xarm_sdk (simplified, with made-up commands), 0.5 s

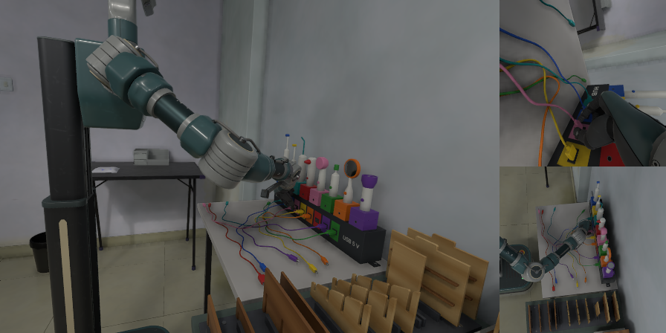R 631 -39 54, 59 6 -80, -9 100 0, 4, tips 16 33 124, 18 59 126, 7 45 63, -10 43 56, -22 41 51. Base. Camera 153 -820 355, 35 92 -17, 94 -34 6
arm.set_servo_cartesian([630.6, -39.2, 53.6, 179.8, 36.6, -175.0])
arm.set_gripper_position(34)
arm.move_thumb(16.5, 33.1, 124.2)
arm.move_index(17.8, 58.7, 126.0)
arm.move_middle(6.6, 45.2, 63.1)
arm.move_ring(-9.9, 42.6, 56.2)
arm.move_little(-22.0, 41.3, 51.2)
base.move(0.0, 0.0, 0.0)

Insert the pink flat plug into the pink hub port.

arm.set_servo_cartesian([638.5, -41.7, 54.5, 180.5, 40.6, -173.6])
arm.set_gripper_position(0)
arm.move_thumb(18.4, 62.5, 111.7)
arm.move_index(21.4, 28.7, 111.1)
arm.move_middle(6.6, 45.2, 63.6)
arm.move_ring(-10.0, 42.5, 56.9)
arm.move_little(-21.5, 41.5, 51.6)
base.move(-0.1, 0.0, 0.0)
